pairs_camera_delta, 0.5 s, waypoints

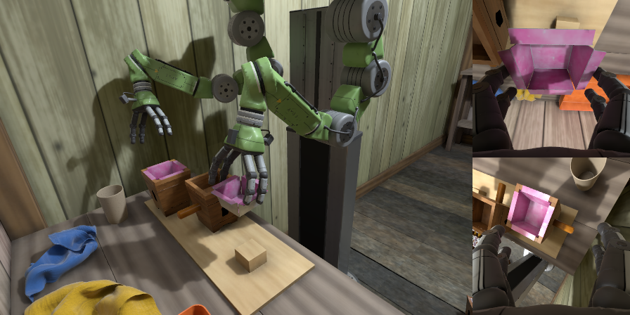R -291 -72 959, 17 99 -2, -81 15 57, 126, tips 18 -74 147, 18 74 147, -18 74 147, -18 -74 147. L -4 71 656, -21 96 16, 65 26 -72, 114, tips 19 65 147, 18 -64 147, -18 -63 147, -18 63 147. Base. Camera 542, -8 -91 -41

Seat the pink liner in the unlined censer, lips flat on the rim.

R: position x=+0 y=+0 z=+0 rotation rx=+0.0 ry=+0.0 rz=+0.1 | L: position x=-52 y=-48 z=+80 rotation rx=+0.5 ry=+2.3 rz=+1.1 grip=-1 thumb thumb_x=+0 thumb_y=+0 thumb_z=+0 index index_x=+0 index_y=+1 index_z=+0 middle middle_x=+0 middle_y=+0 middle_z=+0 ring ring_x=+0 ring_y=+0 ring_z=+0
